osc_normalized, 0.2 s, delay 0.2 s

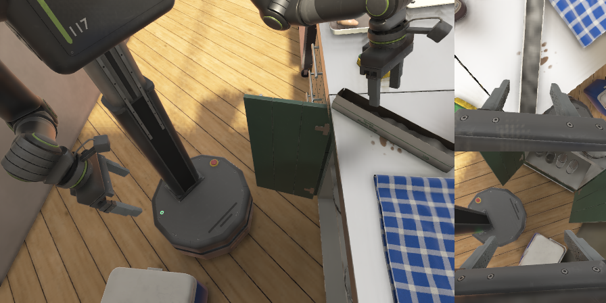R 231 -196 451, 14 32 -94, 95 -31 4, 110. L 533 359 482, 29 -3 -96, -11 -99 -1, 66. Camera 640 -169 959, -49 31 -82, 71 69 -16

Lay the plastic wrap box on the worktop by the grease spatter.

[0.002, -0.001, -0.001, 0.000, 0.000, 0.000, -1.00, -0.004, 0.000, 0.010, 0.000, -0.013, 0.000, -0.20]
